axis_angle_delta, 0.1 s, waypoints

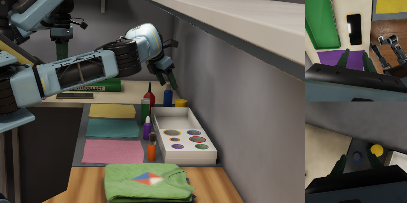R 749 -89 877, 51 1 -86, 3 -100 1, 62. L 453 222 940, 0 0 -100, -71 -71 0, 40. Base. Camera -166 -1295 1239, 55 79 -28, 83 -56 5

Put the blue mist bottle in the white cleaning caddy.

right position: 0.0 0.0 -4.2; rotation: 0.56 -0.79 0.24 0.4
left position: 0.0 -0.1 0.1
base: 0.0 0.0 0.0
